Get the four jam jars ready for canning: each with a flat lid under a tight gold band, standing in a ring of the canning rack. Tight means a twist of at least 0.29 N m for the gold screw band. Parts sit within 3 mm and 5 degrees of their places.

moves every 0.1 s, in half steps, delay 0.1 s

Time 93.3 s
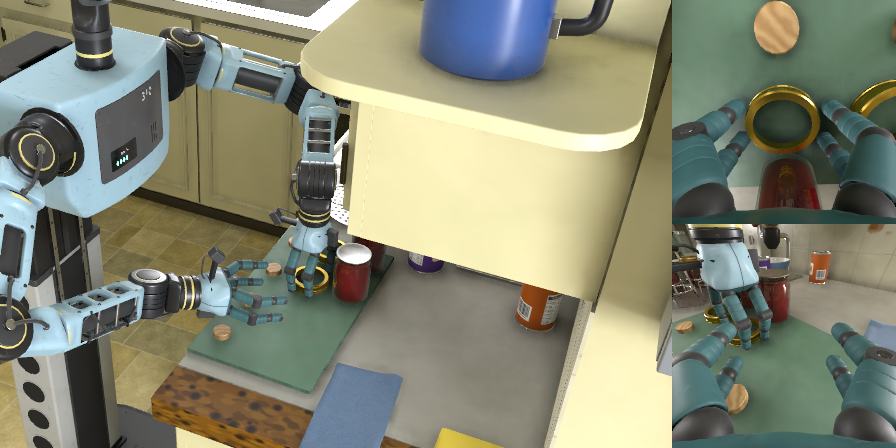C534 R484739554591520537538500408089t519447632i519552631m481553631r481448631e392701476 L504752584500600500544500590066t518541632i519459631m481459631r481541631e497688659

Lt500497500i500507500m500506500r500493500
Lt500494499i500512499m500512499r500488499
hold
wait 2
L498474502e504486500
L496444502e508470499
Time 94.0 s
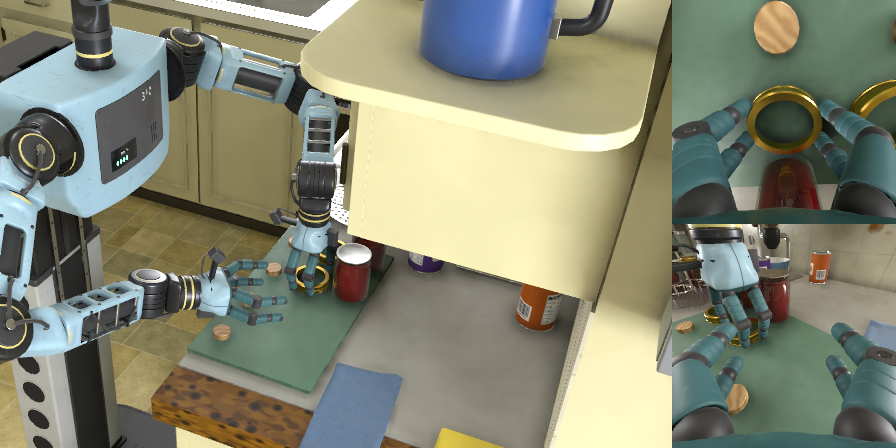C534 R484739554591520537538500408089t519447632i519552631m481553631r481448631e392701476 L504752584500600500544500590060t519538631i519463631m481462631r481538631e497688659

L496408502
R500500504 L496382502
R511502515498504502500 L498366500500498500500
R529508527498510502500 L508364499500492500500
R551512548498518502500 L539396490500472502500
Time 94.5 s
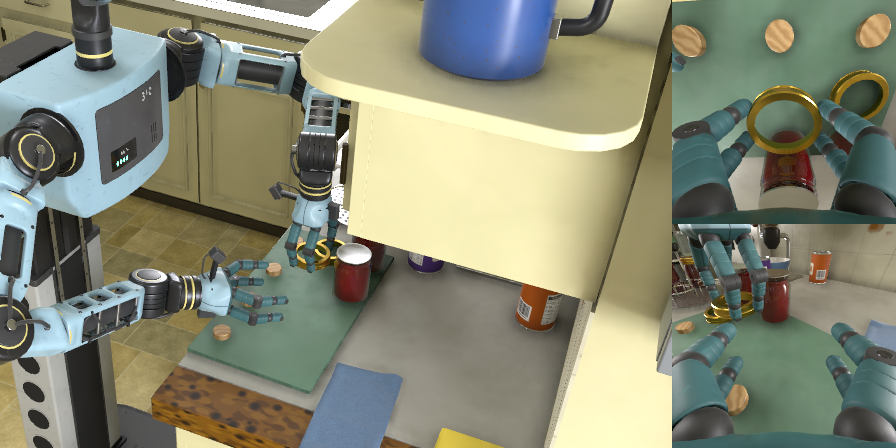C534 R485739555591521537538500407089t519447632i519552631m481553631r481448631e393702476 L503735584501600500544500590060t519538631i519463631m481462631r481538631e499681660

R568518562500524502500 L575434481500450502500
R579520573500526502500 L598468473500436502500
R583522577500528502500 L602488472500434500500
R579522573500528500500e590558600 L584498476500444498500
R569518568500526498500 L561500484500458498500
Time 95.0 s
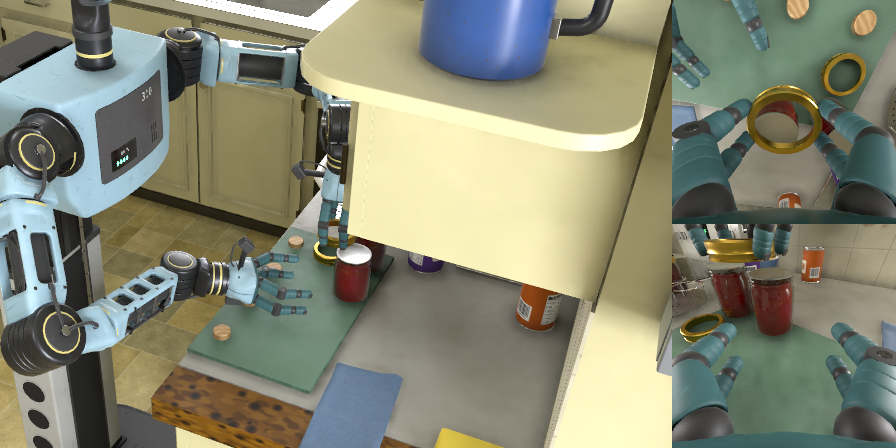C534 R498742566595522523524500403089t519447632i519552631m481553631r481448631e408714489 L517721580499600500515500599060t519538631i519463631m481462631r481538631e501675654

R553514553500520498500 L535500491500474498500
R538508541500514500500
R520504522500508500500
R509502511 L500500498500498498500
hold
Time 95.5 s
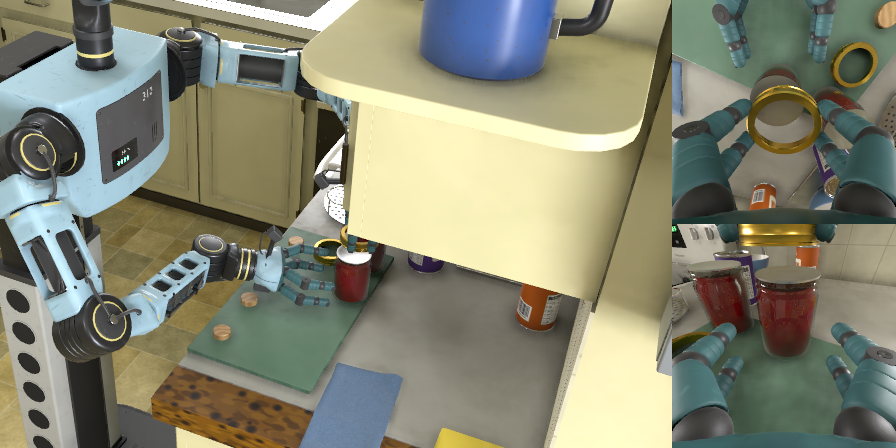C534 R510745576597521510511500401089t519447632i519552631m481553631r481448631e419721504 L525722578499600500496500600060t519538631i519463631m481462631r481538631e501675650

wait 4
L496498500
hold
hold
R498500500
hold
hold
R518502498 L489498491
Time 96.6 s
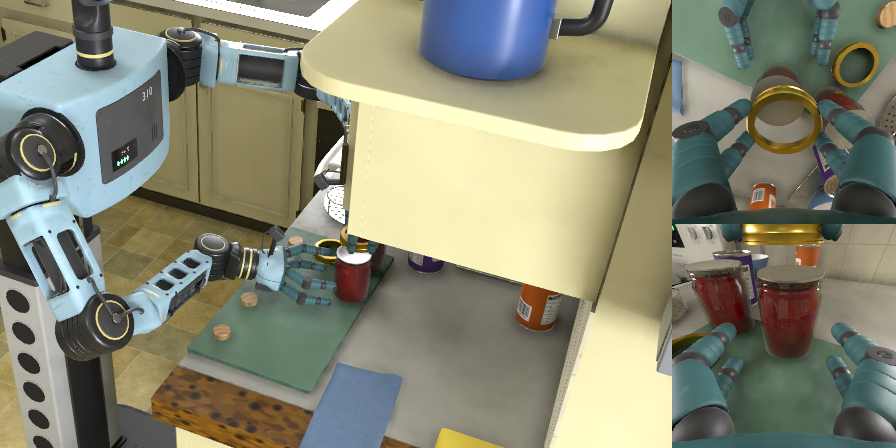C534 R510746576597521510510500401089t519447632i519552631m481553631r481448631e420721505 L525722578500600500495500600060t519538631i519463631m481462631r481538631e501675650

R536504497 L483498486
R552506495 L483500486
R556508495
R550506497 L494500497
R540504500
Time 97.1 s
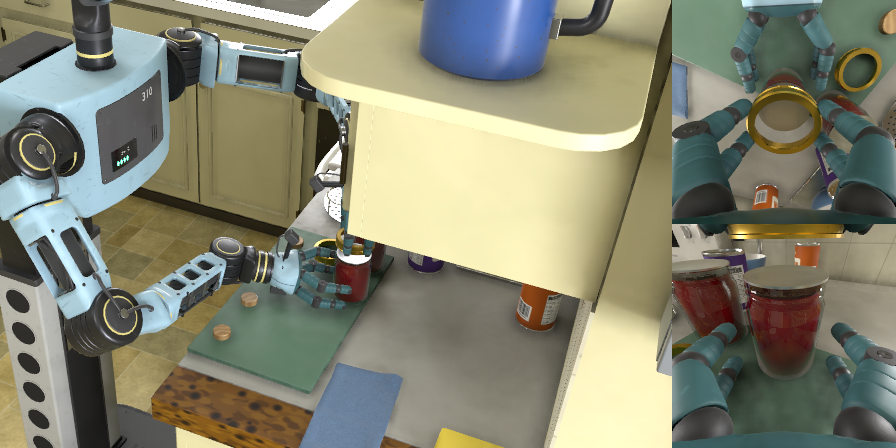C534 R518747576597521510510500401089t519447632i519552631m481553631r481448631e423721507 L523722575500600500495500600060t519538631i519463631m481462631r481538631e501675648

R524500502
hold
hold
hold
hold
Rt499510499i500488500m500488500r500513500
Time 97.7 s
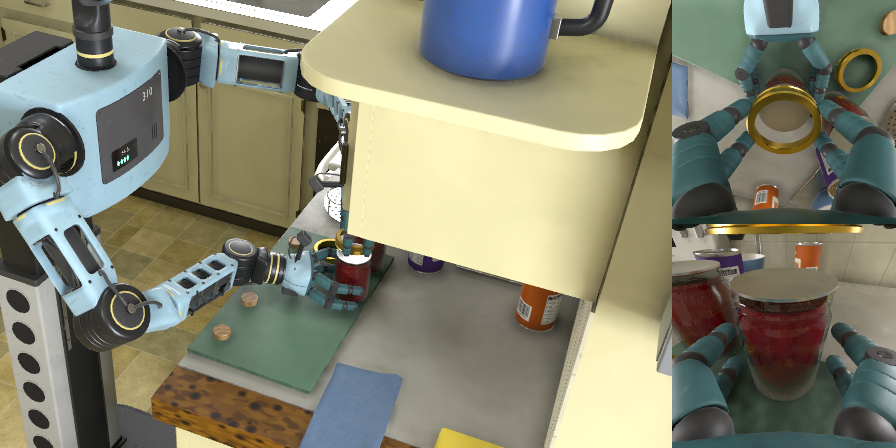C534 R523747576597521510510500401089t519447632i519552631m481553631r481448631e425720509 L523722575500600500495500600060t519538631i519463631m481462631r481538631e501675648

hold
Rt500511500i500489500m500488500r500512500
Rt500512500i500489500m500488500r500511500
Rt500502500i500499500m500498500r500503500
Rt500502500i500494500m500494500r500508500
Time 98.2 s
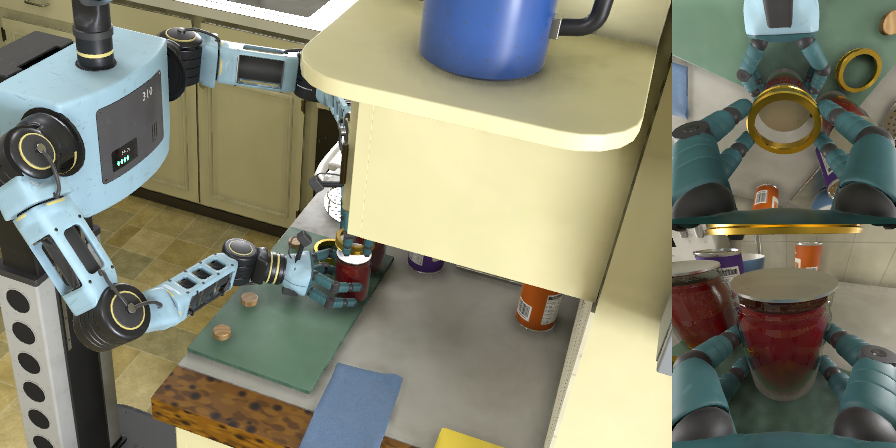C534 R523747576597521510510500401063t518461631i519540631m481540631r481460631e425720509 L523722575500600500495500600060t519538631i519463631m481462631r481538631e501675648

Rt500505499i500488499m500488499r500513499
Ri500488499
Rm500489499
Rt500505500i500490499
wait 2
Rt500510499i500483498m500483498r500520497 L496514500t500490499i500518497m500518497r500481497
Rt500515498i500476496m500476496r500527495 L496528500t500485498i500524495m500524495r500475495
Rm500475496 L496536502i500525495m500524495r500474495
Ri500475496 L496532500
L498526500m500524495
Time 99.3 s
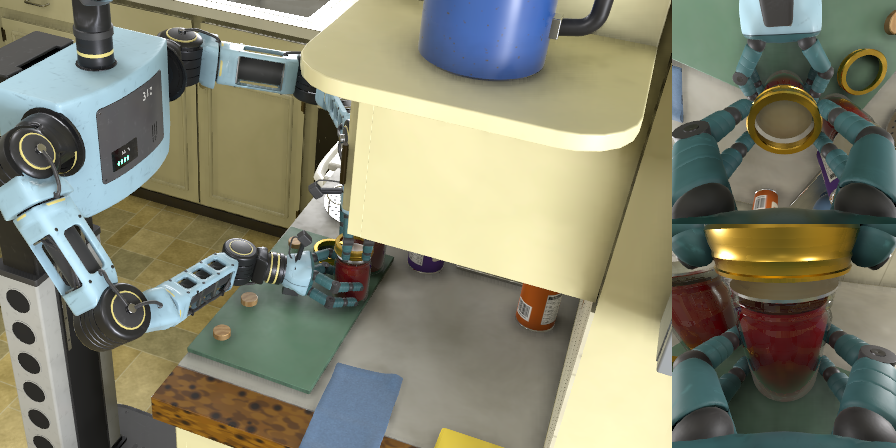C534 R523747576597521510510500401062t518462631i519539631m481539631r481460631e425720510 L523726576500600500495500600058t519538631i519463631m481463631r481537631e501676649

L498520500
L498514500
hold
hold
hold
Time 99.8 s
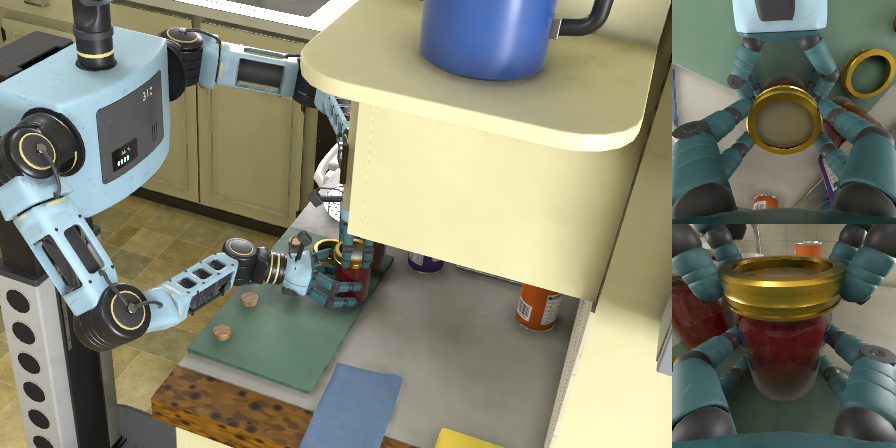C534 R523747576597521510510500401062t518462631i519539631m481539631r481460631e425720509 L523729576500600500495500600058t519538631i519463631m481463631r481537631e501678649

R498500498500496498500 L496500500500536500500
R498500498500492500500 L496500500500574500500
R498500498500488500500 L496500500500612500500
R498500498500484500500e504484478 L498500498500632500500
R498500498500484498500 L498502498500642500500
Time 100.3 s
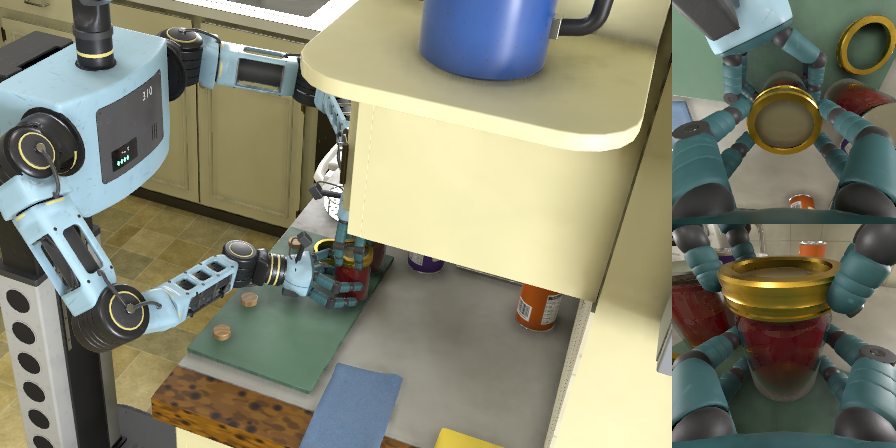C534 R523747576597521514514500401061t519462631i519539631m481539631r481460631e425720508 L523730576500600500534500594058t519538631i519463631m481463631r481537631e501678649

R498500496500482498500 L498502498500644500500
R498500498500482500500 L498502500500646500500
R498500498500482500500 L498502500500646500500
R498500498500482500500 L498502500502648500500
R498500498500482500500 L498502500502648500500
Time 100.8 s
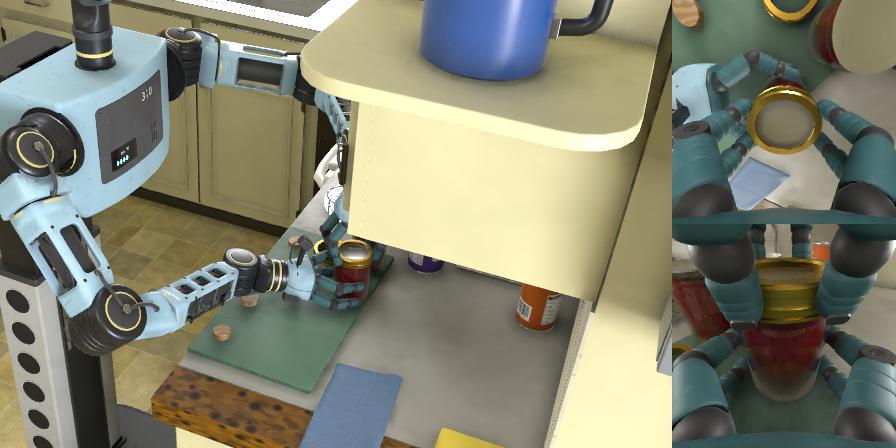C534 R523747576595521525525500403062t519462631i519539631m481539631r481460631e425717504 L523730576500600500598500522058t519538631i519463631m481463631r481537631e501677649

R498500498500482500500 L498502500500648500500
R498500498500482500500 L500502500500646500500
R498500500500482498500 L500502500500646500500
R498500500500482498500 L500502500500646500500
R500500500500482500500 L500502500500646500500
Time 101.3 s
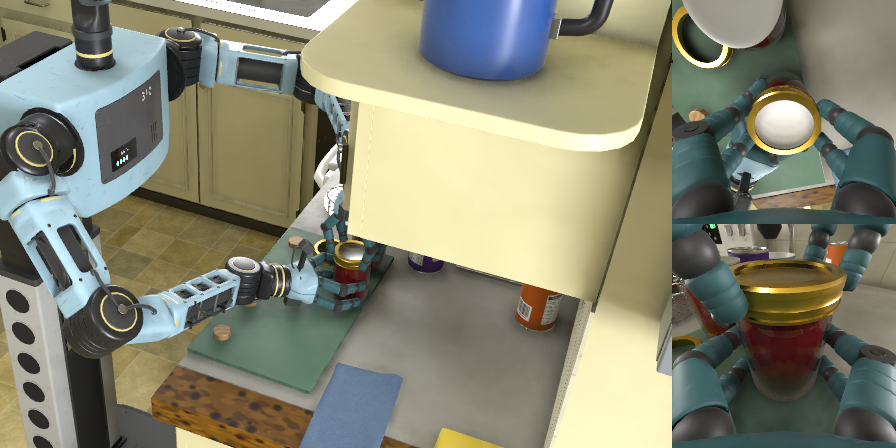C534 R522747576591521535536500407062t519462631i519539631m481539631r481460631e425715500 L523730575500600500570500429058t519537631i519463631m481463631r481537631e501676649

R500498500500482500500 L500502500500648500500
R500498502500482500500 L498502500500648498500
R500500502500482498500 L498502502500648498500
R498500502500482498500 L498502502500646500500
R500500500500482498500 L500502500500646500500
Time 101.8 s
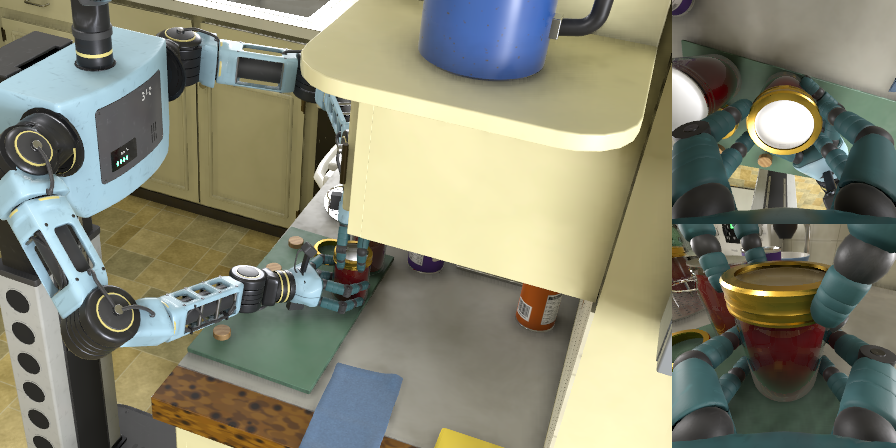C534 R522747576586521546547500412061t519462631i519539631m481539631r481460631e424713498 L523730576500600500476500403058t519537631i519463631m481463631r481537631e501675649

R500498500500482500500 L500502500500646500500
R500498500500482500500 L498502498500648500500
R500498500500482500500 L498502500500648500500
R500500500500482500500 L498502498500648500500e500490500
R500498500500482498500 L498502500500646500500
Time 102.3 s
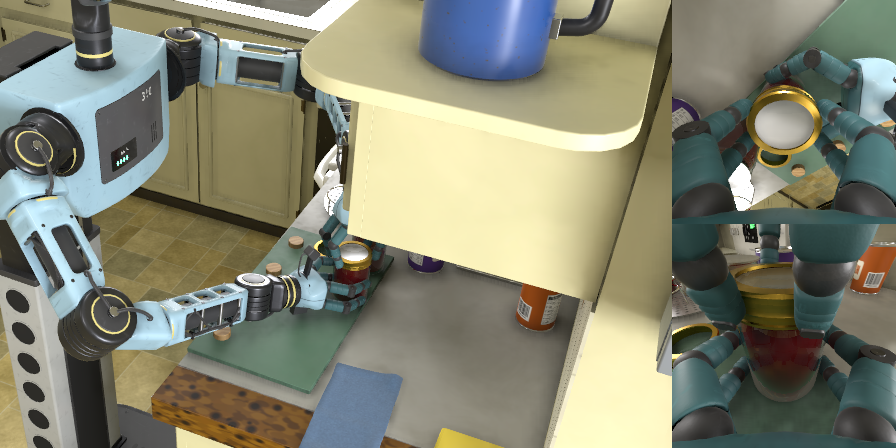C534 R522747576580521556557500418061t519462631i519539631m481539631r481460631e423713497 L523731576500600500405500469058t519537631i519463631m481463631r481537631e501675649

R500498500500484498500 L498502500500646500500
R500498500500484498500 L500502500500646500500
R500500500500484500500 L500502498500644500500i501525495m501524495r501474495
R500500498500484500500 L498502498500632500500i501525495m501524495r501474495
R498500498500486500500 L498502498500614500500i501525495m501524495r501474495
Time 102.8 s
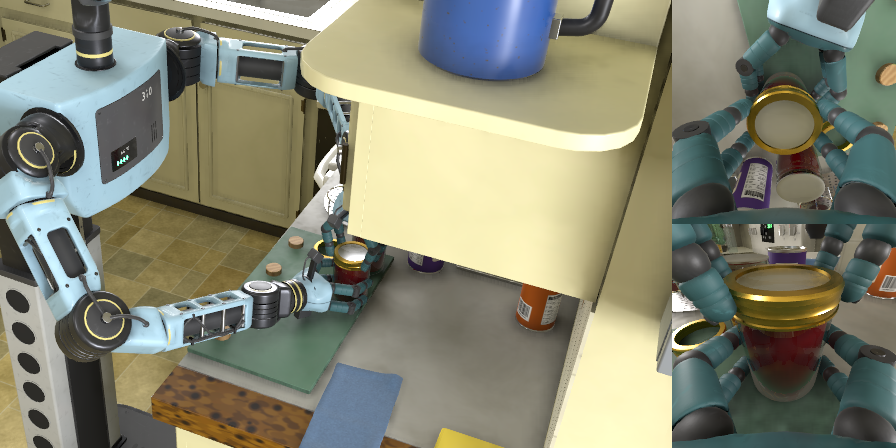C534 R523747576574521564566500425061t519462631i519539631m481539631r481460631e421715498 L523731576500600500422500563058t519538631i519463631m481463631r481537631e501673649

R498500500500490498500 L498502500500588500500i501525495m501524495r501474495
R498500500500492498500 L498502500500564500500i501525495m501524495r501474495
L498502500500540500500i501525494m501524495r501474494
Li501525494m501524495r501474494
R498498502500496500500 Li501525494m501524495r501474494
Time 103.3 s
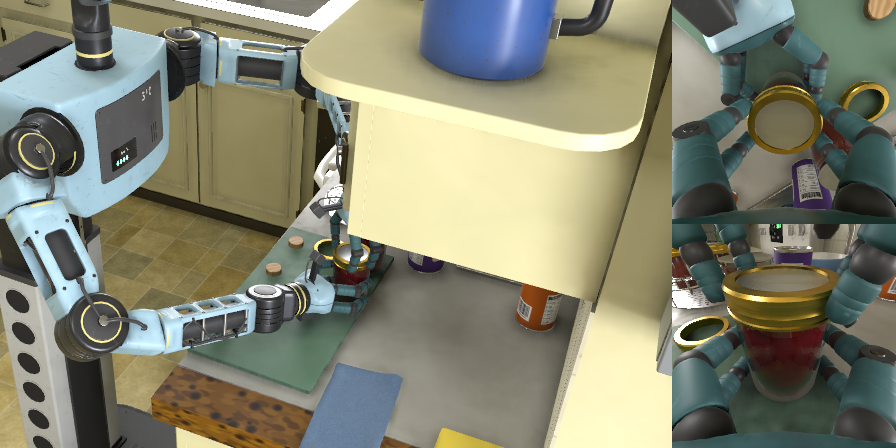C534 R523747576571521568569500428061t519461631i519539631m481539631r481460631e420717499 L523731576500600500463500593058t520537631i519463631m481464631r481538631e501673649

Li501525494m501523495r501474494
Li502525494m502523495r502474494
Li502525495m502523496r502474495
Rt500507500i500488499m500488499r500514499 L498500500i502525495m502523496r502474495
Rt501500500i500501500m500499500r500499500 Lt498486499i502525495m502523496r502474495
Rt500498500i500502500m500502500r500498500 L498498500i502525494m502523495r502474494
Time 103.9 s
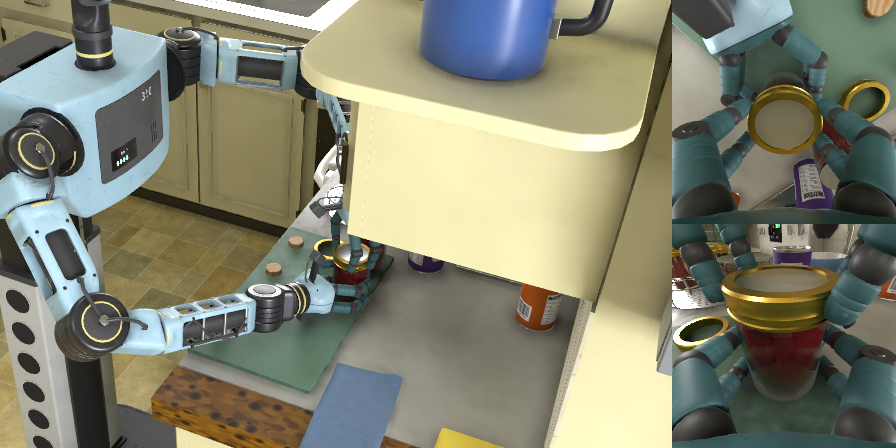C534 R523747576571521567569500428062t519461631i519539631m481539631r481460631e421717499 L523731576500600500464500593058t520537631i519463631m481464631r481538631e501673649

R498496502t500496500i500504500m500504500r500496500 Li502525494m502523495r502474494
R487494493t499490500i500510500m500510500r500490500 L498482500500502500500i502525494m502523495r502474494
R472490475t500488500i500512500m500513500r500488500 L498456500500496500500i502524495m502523495r502475495
R448486457500500500500t500492500i500509500m500509500r500493500 L496424500500490500500i502524495m502523495r502475495
R426480443500504500500m500504500 L494396501500486500500i502524495m502523495r502475495
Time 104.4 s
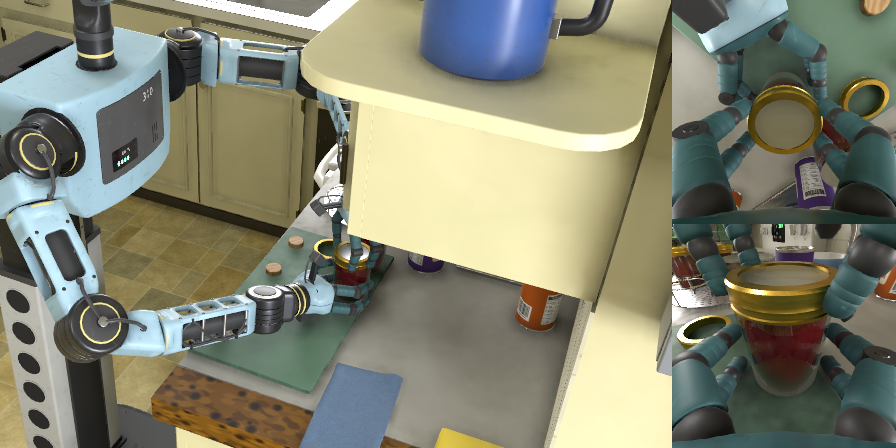C534 R521747575569521569570500429081t519451631i519548631m481549631r481451631e419717498 L523729576500600500465500594058t519538631i519464631m481464631r481537631e501673649

R414476456498510500500 L497376506500478500500i502524495m502523495r502475495
R410472486498520500500 L502370520500468500500i502524495m502523495r502475495
R417472518498530502500 L513390551500452500500i502524495m502523495r502475495
R425476539500538502500 L527424592500430500500i502524495m502523495r502475495
R432482550500540502500 L538458629500414500500i502524495m502523495r502475495
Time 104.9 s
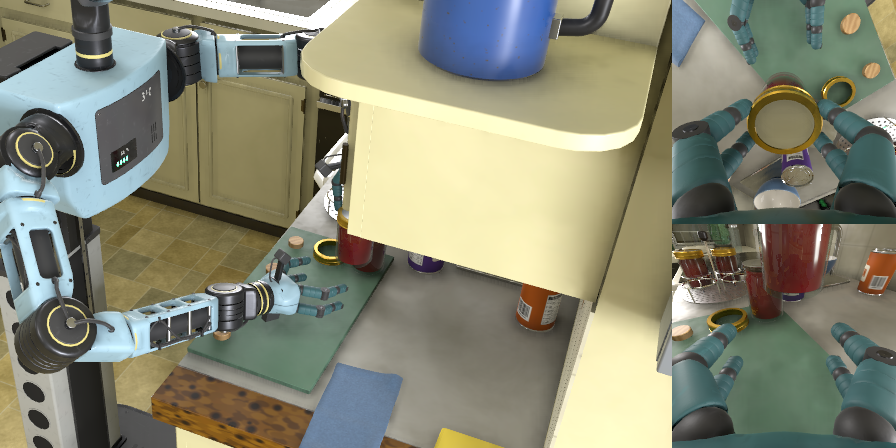C534 R507742568575521562564499423088t519448631i519552631m481553631r481448631e412707484 L523708578500600500449500586058t519538631i519464631m481464631r481537631e501664651

R437486556500540500500 L542480651500402500500i502524495m502523495r502475495
R445486553500534500500 L545490659500398500500i502524495m502523495r502475494
R456488542500528498500 L545496659500396500500i502524495m502523495r502475494e462504608
R469492529502520498500 L545498657502396500500i502524495m502523495r502475495e459502596
L545498657502398500500i502524495m502523495r502475495e454504591
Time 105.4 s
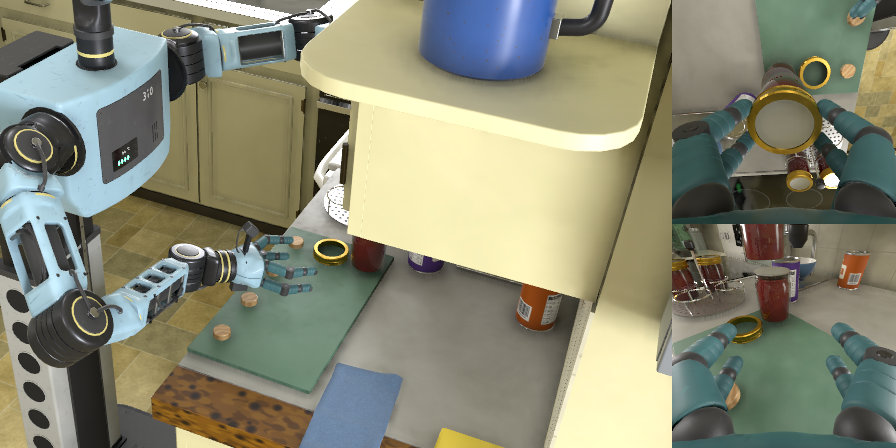C534 R495739578588522542543500409088t519448631i519552631m481553631r481448631e417707487 L532703606500600499408500539058t519538631i519463631m481464631r481537631e496663672

L545498657502398500500i502524495m502523495r502475495e455506579
L545500655502400500500i502524495m502523495r502475495e456506568
L537518635502412500500i502524495m502523495r502475495e459506556
L526544602502432500500i502524495m502523495r502475495e470514541
L516560565502456500500i502524495m502523495r502475495
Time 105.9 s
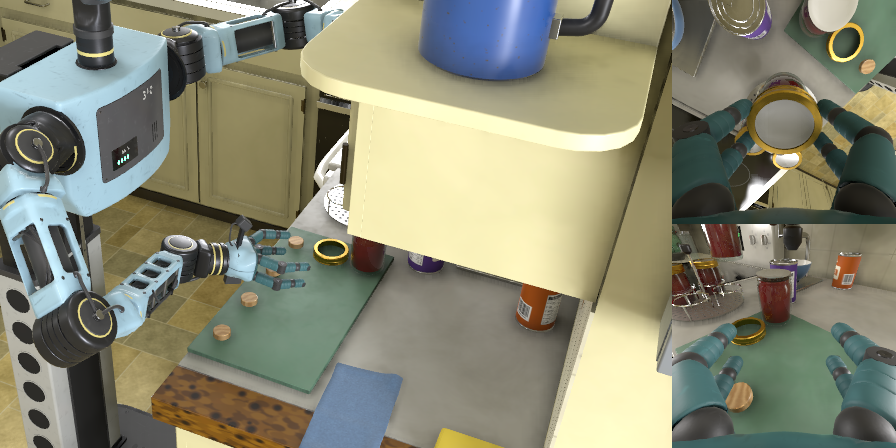C534 R494739580590521537538500408088t519448631i519552631m481553631r481448631e417710489 L541704636500600500404500472058t519538631i519463631m481464631r481537631e487664688

L507562531i502524495m502523495r502475495
L501548512i502524495m502523495r502475495
Li502524495m502523495r502475495
L496510500i502524495m502523495r502475494
Li502524495m502523495r502475494
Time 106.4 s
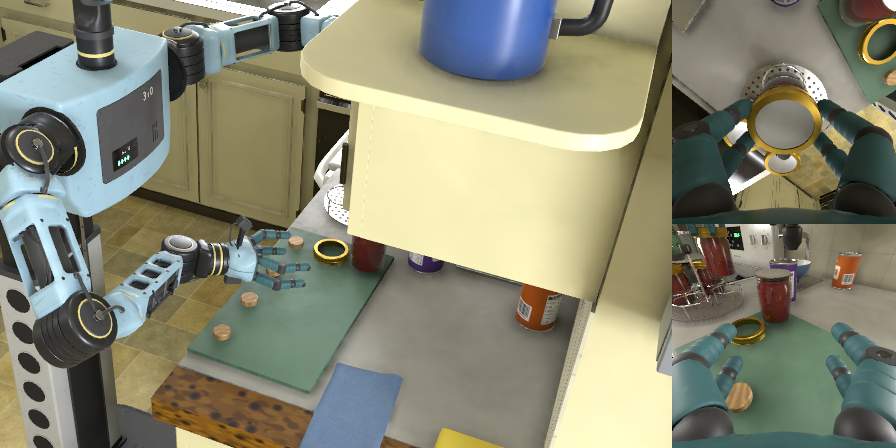C534 R494739579590521537538500407088t519448631i519552631m481553631r481448631e417710489 L544715645500600500411500454058t519538631i519463631m481464631r481537631e484667692

Li502524495m502523495r502475495
Li502524495m502523495r502475495
L496494498i502524495m502523495r502475495
Li502524495m502523495r502475494
R496498498 L496492496i502524495m502523495r502475494
L494492497i502524495m502523495r502475495
Li502524495m502523495r502475495
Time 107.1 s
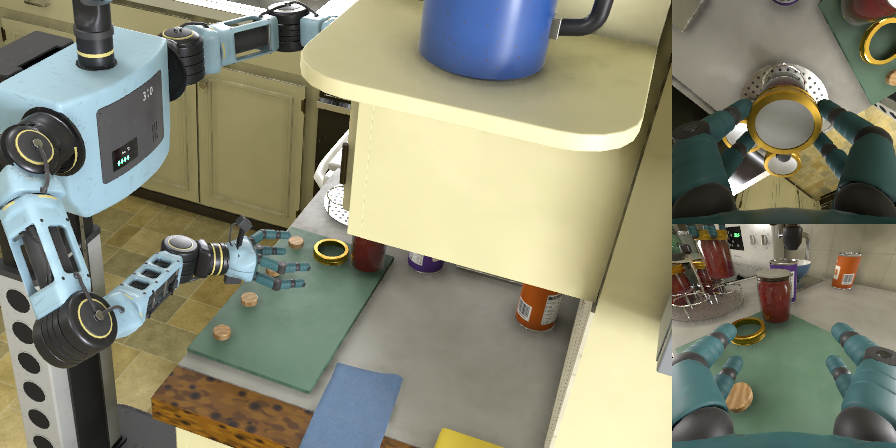C534 R494739580590521537538500408088t519448631i519552631m481553631r481448631e417710489 L544715645500600500411500454058t519538631i519463631m481464631r481537631e484667692

Li502524495m503523495r502475494
Li503524495m503523495r503475494
R496498498 Li503524495m503523495r503475494
Li503524495m503523495r503475495
L498498498i503524495m503523495r503475495
L500510498i503524495m503523495r503475494
L502526500i503524495m503523495r503475494
L500536500i503524495m503523495r503475494
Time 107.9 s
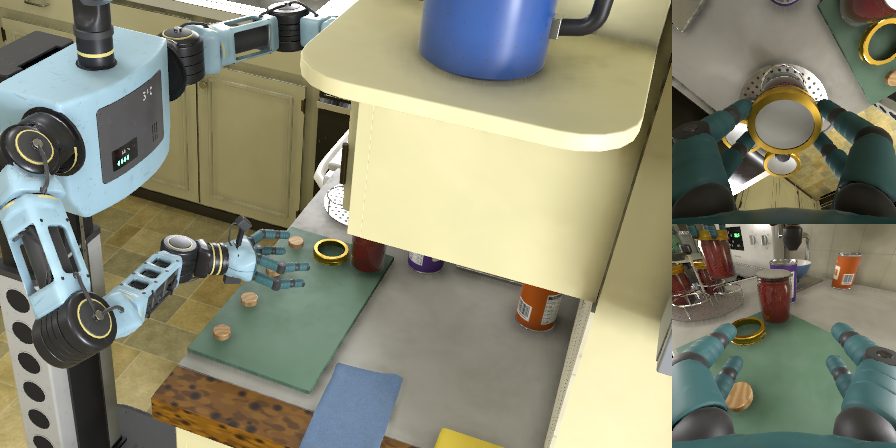C534 R493739579591521537538500407088t519448631i519552631m481553631r481448631e417710489 L544715644500600500411500454058t519538631i519463631m481464631r481537631e484667692

L500540500i503524495m503523495r503475494
L498544500i503524495m503523495r503475494
L496546500i503524495m503523495r503475494
L496546500i503524495m503523495r503475494
L496542498i503524495m503523495r503475494
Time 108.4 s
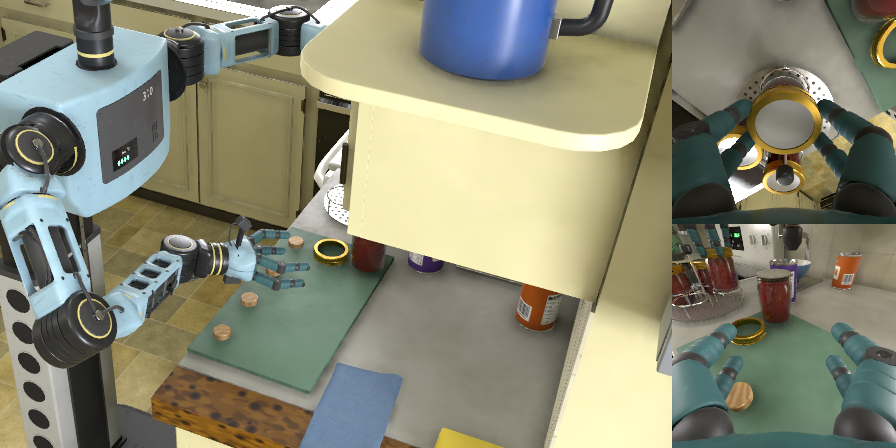C534 R493739579590521537538500407088t519448631i519552631m481553631r481448631e417710489 L544725645500600500411500454058t519538631i519463631m481464631r481537631e484670692

L496532498i503524495m503523495r503475495
L496524498i503524495m503523495r503475495
Li503524495m503523495r503475494
Li503524495m503523495r503475494
Li503524495m503523495r503475494
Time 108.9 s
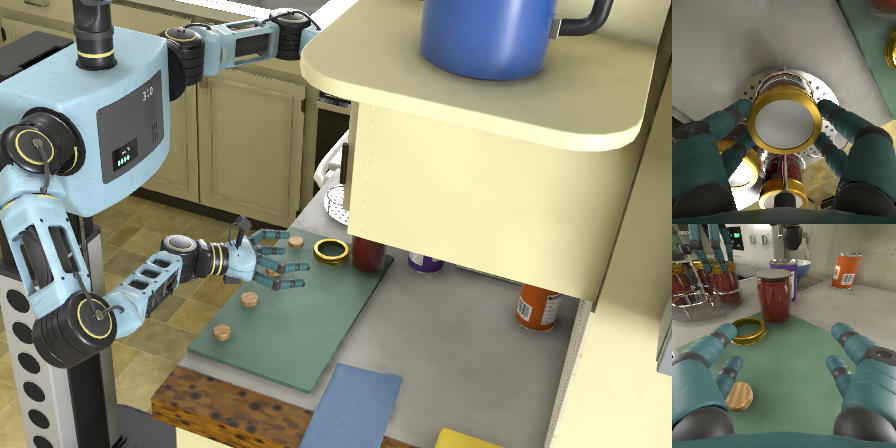C534 R493739579590521537538500407088t519448631i519552631m481553631r481448631e417710489 L544732645500600500411500454058t519538631i519463631m481464631r481537631e484672692

Li503524495m503523495r503475495
Li503524495m503523495r503475495
Li503524495m503523495r503475495
L498500498t499493499i501513498m501512498r501487498
Lt500499500i500500501m500499500r500500499
Lt500502500i500498500m500498500r500502500
Lt500504500i500496500m500496500r500504500
Lt500509500i500491499m500491500r500509500
L498498500t500509500i500490500m500490500r500509500
Lt500505500i500494500m500494500r500506500
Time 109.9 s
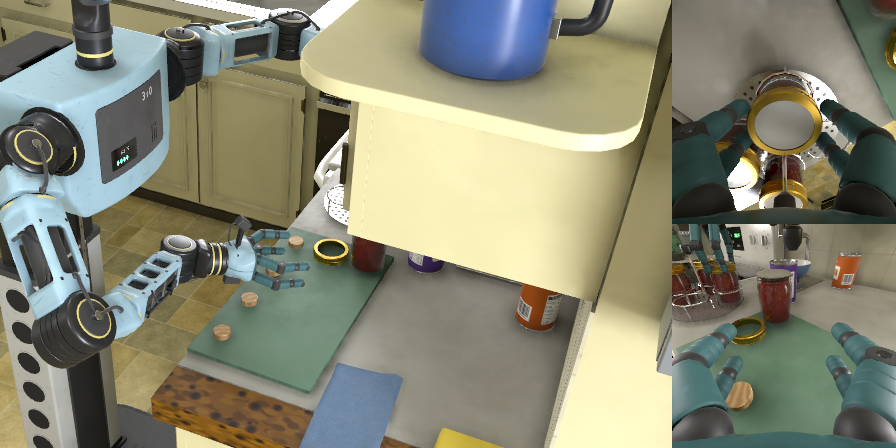C534 R493739579591521537538500407088t519448631i519552631m481553631r481448631e417710489 L544732644500600500411500454068t519543631i519459631m481459631r481542631e484672692

Lt500501500r500502500
Lt500499500
hold
hold
L498500500
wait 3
L498470498t500503500i500497500m500497500r500502500
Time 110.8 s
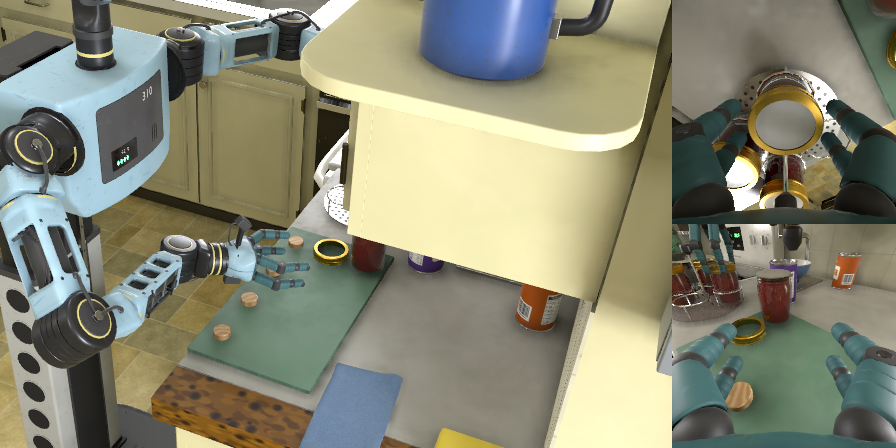C534 R493739579591521537538500407088t519448631i519552631m481553631r481448631e417710489 L544732645500600500411500454078t519547631i519453631m481453631r481548631e484672692

L496438498500496498500
L491406493498482496500
L485392489497462494500
L476408482495432488500
L470434477493406485500
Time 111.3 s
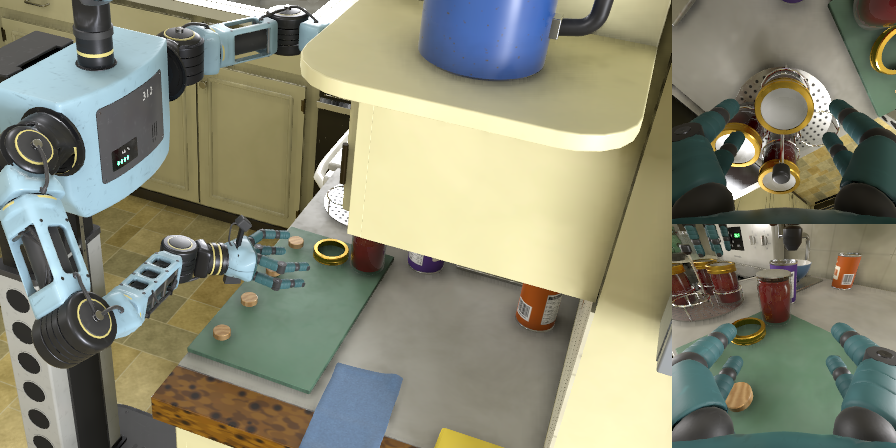C534 R493739579591520537538500408088t519448631i519552631m481553631r481448631e417710489 L544721644502600499415501447084t519550631i519450631m481450631r481549631e483669693

L463462473486386483500
L461478469482378484500e476494522
L461490469478376484500e474494523
L461496467474376484500
L461500469470378485500
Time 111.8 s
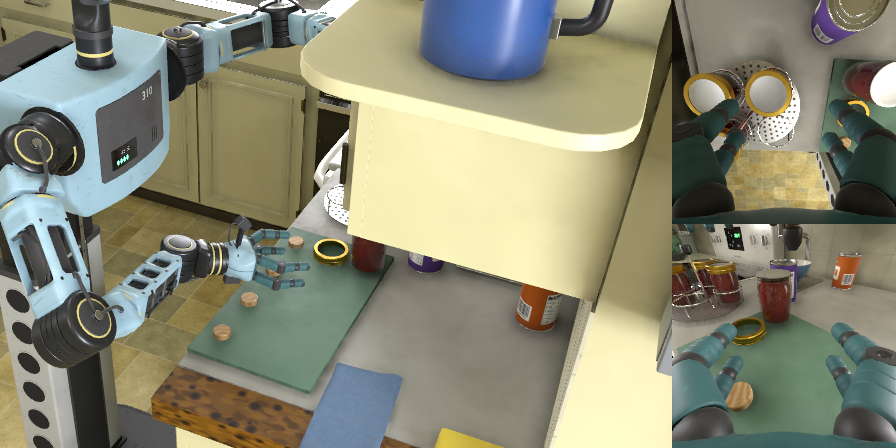C534 R493739579591520537538500408088t519448631i519552631m481553631r481448631e417710489 L538712639515599497473501404084t519550631i519450631m481450631r481549631e479667697

L461502469467378487500
L461504467463378487500
L459504468459378490500
L459506468457378492500
L459508468453380494500
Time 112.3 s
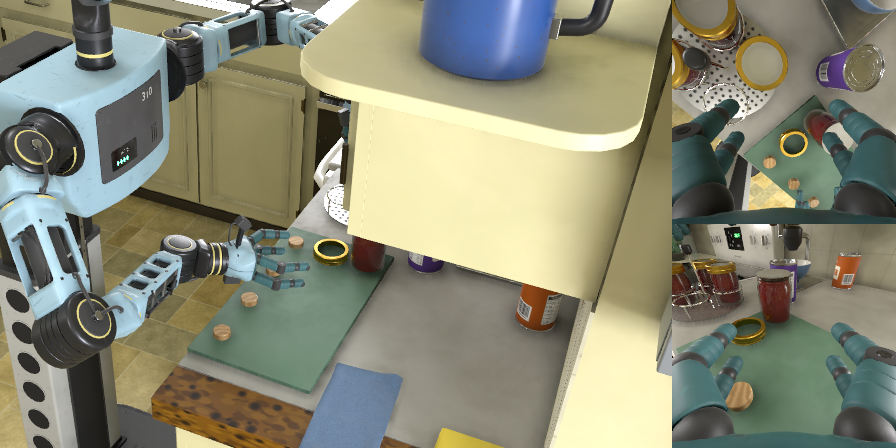C534 R493739579590521537538500408088t519448631i519552631m481553631r481448631e417710489 L531712633529595494553478418084t519550631i519450631m481450631r481549631e474668701

L459510468451382496500
L459512466450382499500
L457516466448382501500
L457522466446382505500
L454530464445382513500
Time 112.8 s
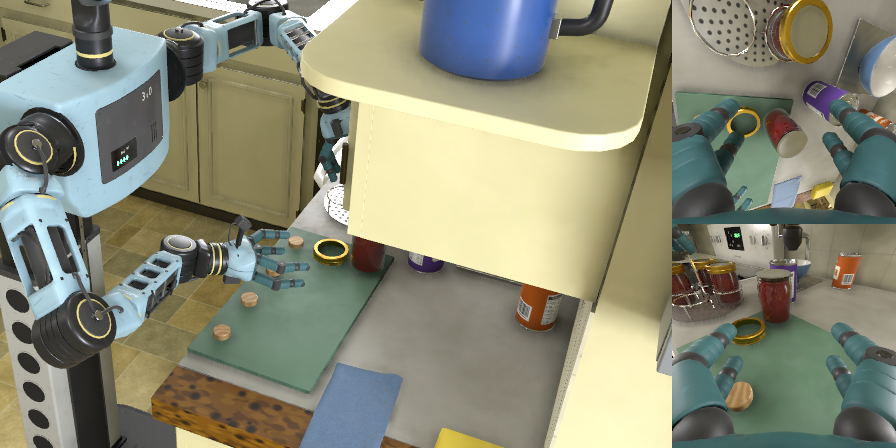C534 R493739579591521537538500408088t519448631i519552631m481553631r481448631e417710489 L524715626539592491591460492084t519550631i519450631m481450631r481549631e473669702

L454540460446384519500e521506486
L454560454450386527500e532508475
L457576446454392528500
R498500498 L466592441462408528500
L478596440470428523500
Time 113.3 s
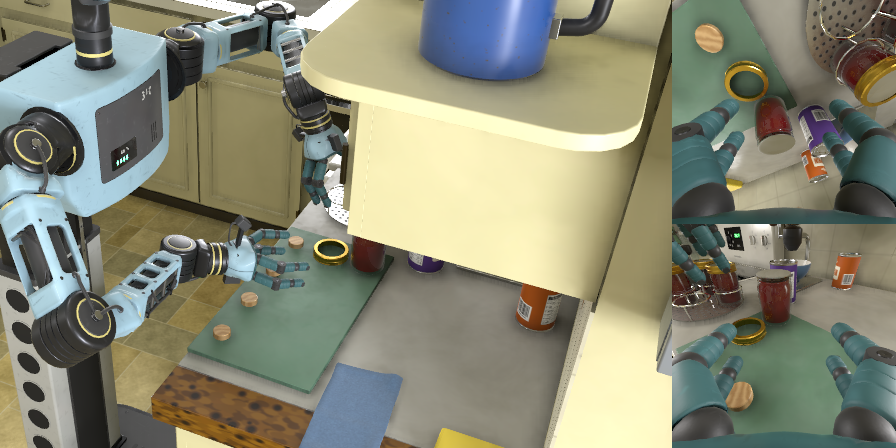C534 R493739579591520537538500407088t519448631i519552631m481553631r481448631e417710489 L515724618536593489568482571084t519550631i519450631m481450631r481549631e477671698

L487584449479452516500
L492564461485470509500
L494540476
hold
L496506496498498500500
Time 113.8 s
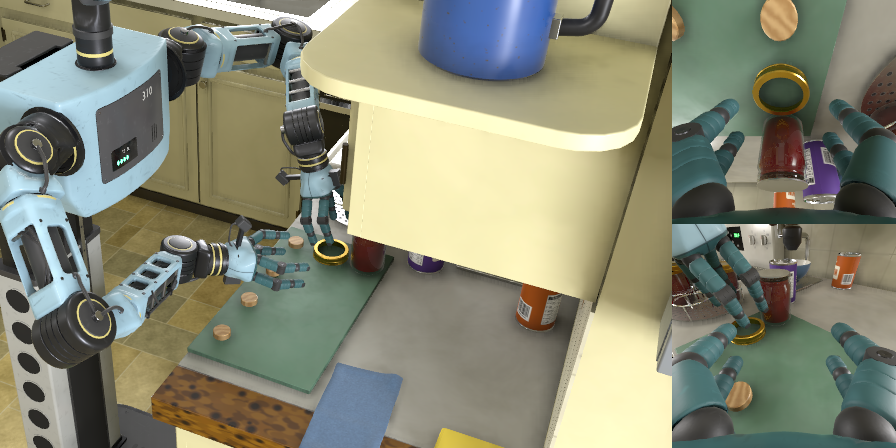C534 R493739579591521537538500407088t519448631i519552631m481553631r481448631e417710489 L513740608530595487539501592084t519550631i519450631m481450631r481549631e484677691

hold
hold
hold
L502506498505500510500
L504516498508500517500
L506524497513500527500
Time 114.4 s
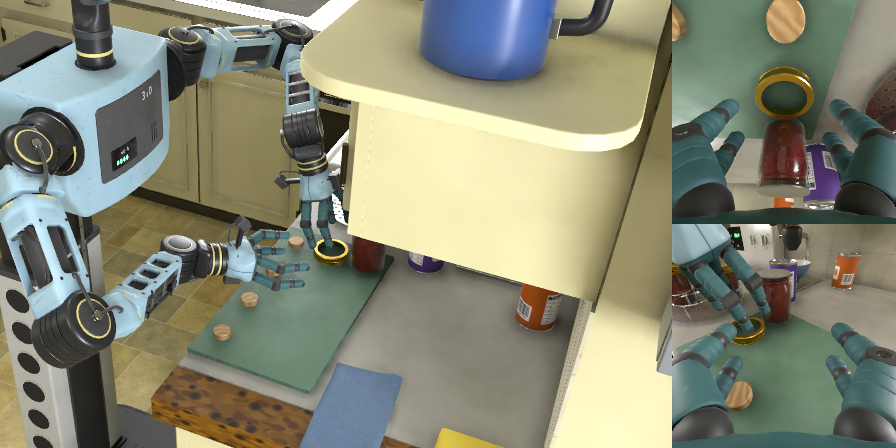C534 R493739579591520537538500407088t519448631i519552631m481553631r481448631e417710489 L512741608529595486539501592084t519550631i519450631m481450631r481549631e485677690

L506530495515500531500
L506536495517500533500e532506453
L506540495515500533500
L504538498513500527500
L500532498510500519500
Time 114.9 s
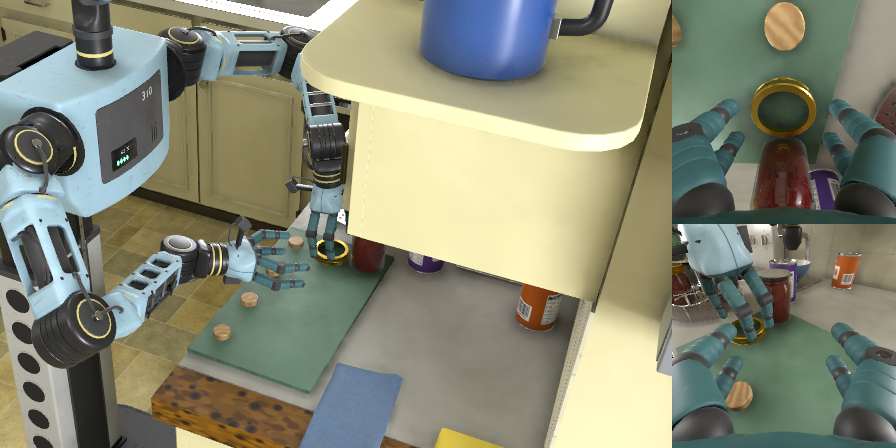C534 R493739579591521537538500407088t519448631i519552631m481553631r481448631e417710489 L514747608509600496538500592084t519550631i519450631m481450631r481549631e490679683

L498520500
hold
hold
L498500500500500500500
hold
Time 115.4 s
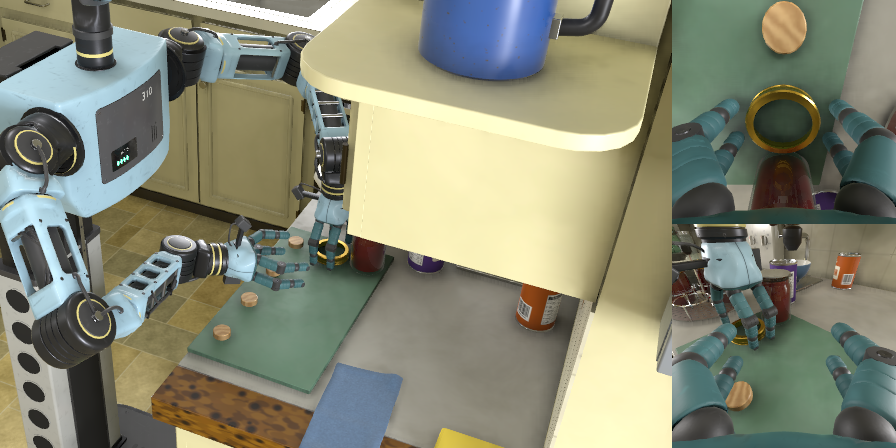C534 R493739579591520537538500407088t519448631i519552631m481553631r481448631e417710489 L514752608500600500538500592084t519550631i519450631m481450631r481549631e492680679

hold
Lt500488500i500512500m500513500r500487500
hold
Lt500489500i500512500m500512500r500487500
Lt500499500i500502500m500502500r500498500
Lt500496500i500506500m500506500r500494500
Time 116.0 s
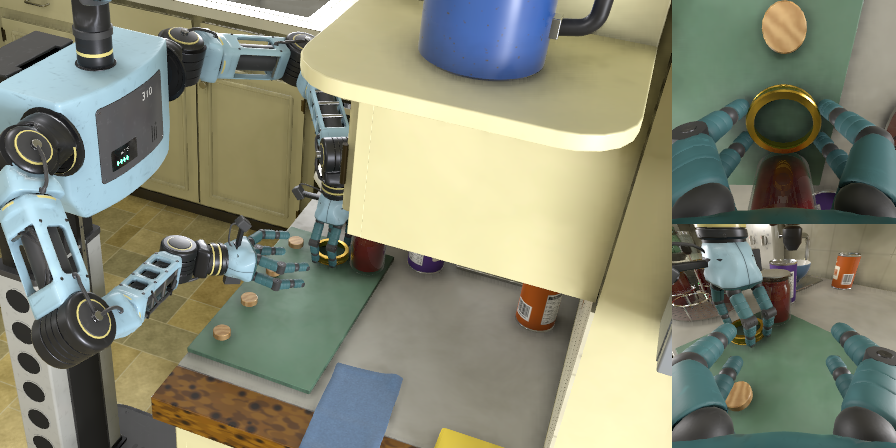C534 R493739579591520537538500407088t519448631i519552631m481553631r481448631e417710489 L514752608500600500538500592063t519539631i519460631m481461631r481538631e492680679

Lt500493499i500512499m500512499r500488499
Lt500492499
hold
Li500511499m500511499
Lr500489499
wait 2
L496474500
L496446500
L496410500
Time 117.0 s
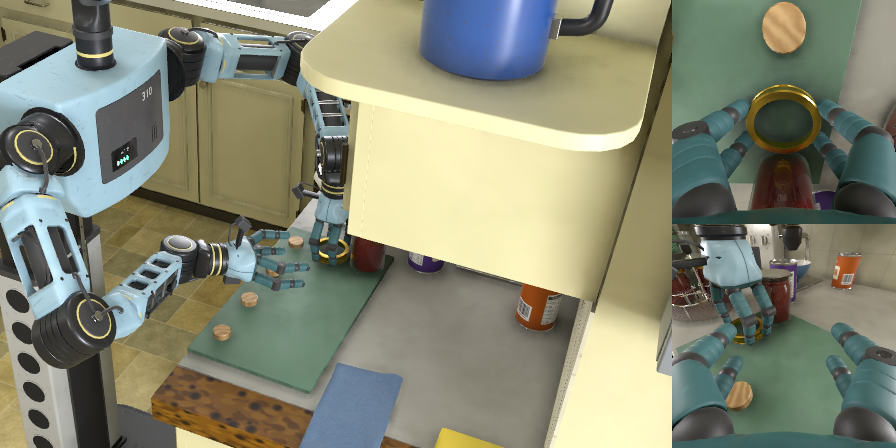C534 R493739579591521537538500407088t519448631i519552631m481553631r481448631e417710489 L514750608500600500538500592060t519538631i519461631m481462631r481537631e492680679

R500500502 L494386501
R517504514500504500500 L496370500
R539510531498508500500 L502368498500494500500
R565518550498514500500 L531394485500468502500
R582524565500516502500e569530592 L562428472500440502500
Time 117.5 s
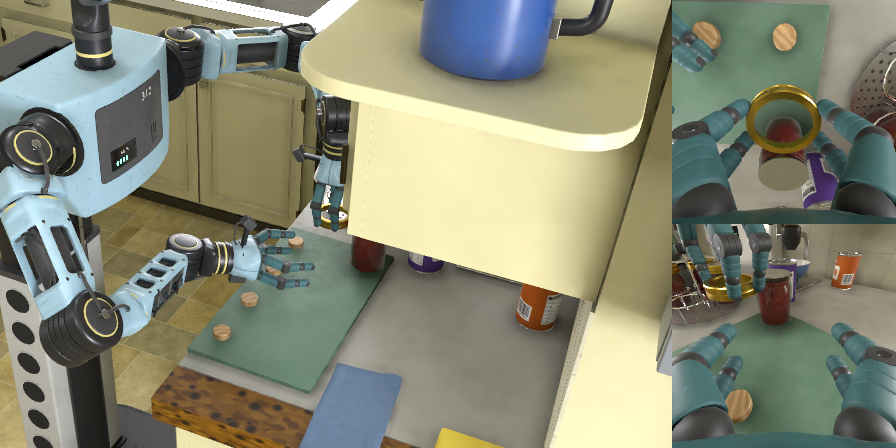C534 R497740582591520535536500407088t519448631i519552631m481553631r481448631e419711492 L514728608501600500537500593060t519537631i519461631m481462631r481537631e491674681

R591526570500518502500 L583464462500424502500e531482441
R589524568500518500500 L585486462500422500500
R574518557500516500500 L571496467500436498500
R550514544500512500500 L550498477500452498500
R528506525 L527498485500470498500
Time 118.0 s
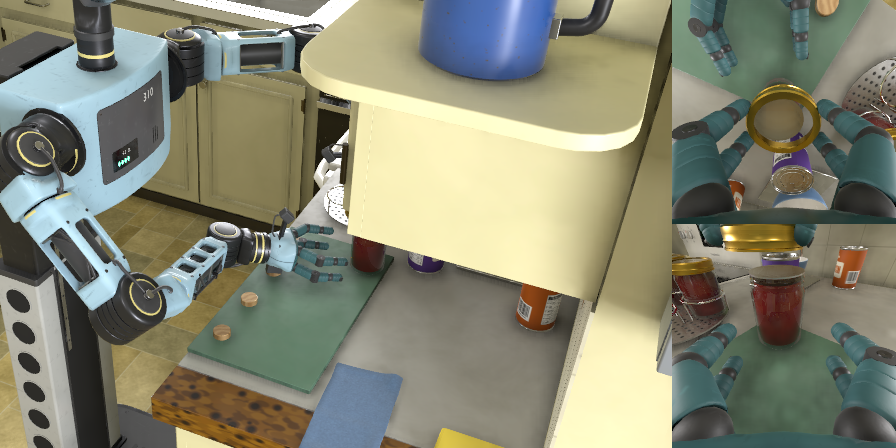C534 R515745594595521524525500403088t519448631i519552631m481553631r481448631e431717511 L529722601499600500491500600060t519537631i519461631m481462631r481537631e496670671

R511502511500504500500
R502500504
hold
hold
hold
hold
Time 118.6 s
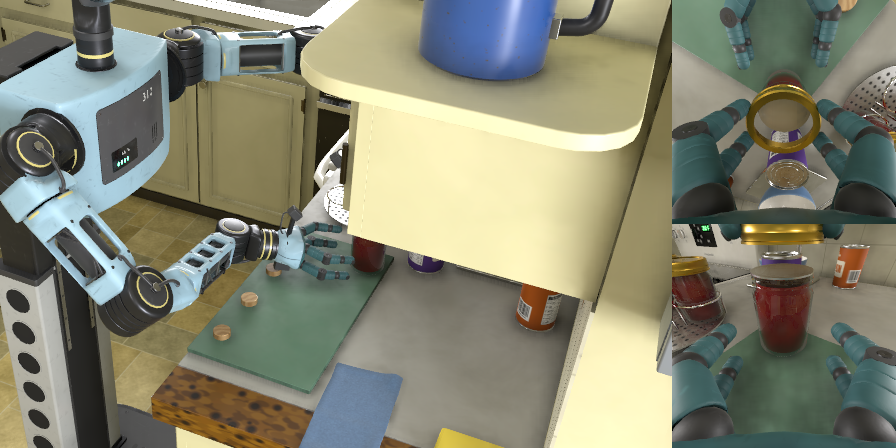C534 R517746597595521522522500402088t519448631i519552631m481553631r481448631e433718517 L532722600500600500482500598060t519537631i519461631m481462631r481537631e498670669

R518500504 L498498500500498498500
R539504508 L500498500500496500500
R559506513
R566508516e528484544 L500500500500496500500
R557506513
R545504510
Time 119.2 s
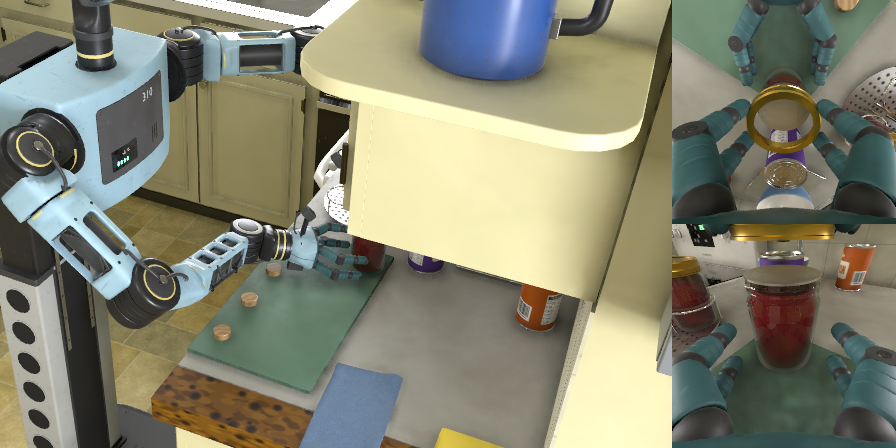C534 R525747599595521522522500402088t519448631i519552631m481553631r481448631e436717522 L532722600500600500480500598060t519537631i519461631m481462631r481537631e498670669

R527500506
hold
hold
hold
hold
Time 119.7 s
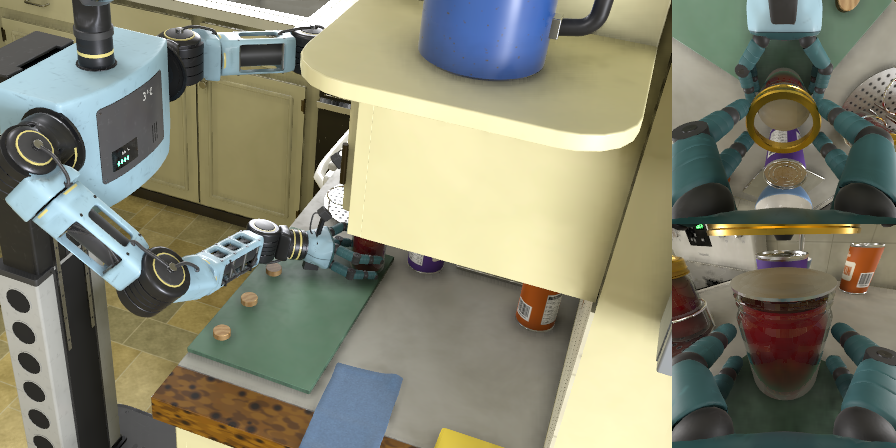C534 R531747600595521522522500402088t519448631i519552631m481553631r481448631e439715526 L532722600500600500479500598060t519537631i519461631m481462631r481537631e497670669

hold
Rt500506500i500495500m500494500r500505500
Rt500512500i500489500m500487500r500511500
Rt500512500i500489500r500511500
Rt500512500i500489500m500488500r500511500
Rt500505500i500489500m500499500r500511500
Rt500501500i500499500m500497500r500501500
